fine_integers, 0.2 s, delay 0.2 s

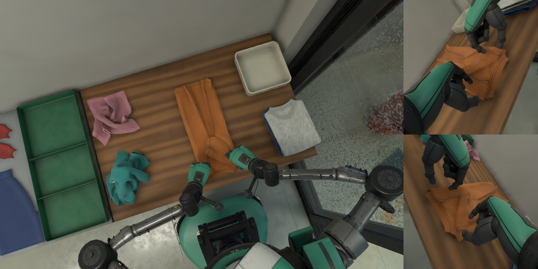R 416 -112 46, 8 6 -99, 82 56 10, 18, tips 15 23 124, 15 70 126, 6 43 74, -10 40 66, -21 39 59. L 406 15 43, 8 -7 -99, -81 58 -10, 19, tips 15 -23 124, 15 -72 126, 7 -43 74, -10 -40 66, -22 -39 59. Base. Camera 379 38 1164, 16 -5 -99, -31 -95 0
41590,-11229,4608,14367,27360,1385,1843,1519,2328,12438,1524,7014,12560,580,4328,7396,-980,3994,6601,-2150,3883,5921,40553,1539,4257,-14227,27555,-1474,1908,1487,-2334,12398,1470,-7184,12630,656,-4302,7388,-992,-3978,6602,-2155,-3884,5926,0,0,0

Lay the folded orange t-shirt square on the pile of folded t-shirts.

41543,-11341,1281,14470,27558,789,1820,1513,2340,12438,1497,7039,12559,567,4324,7402,-984,3985,6601,-2106,3882,5905,40317,745,1270,-14325,27734,-997,1895,1477,-2346,12399,1455,-7152,12624,572,-4325,7342,-994,-3981,6603,-2129,-3913,5892,-14,-10,-2
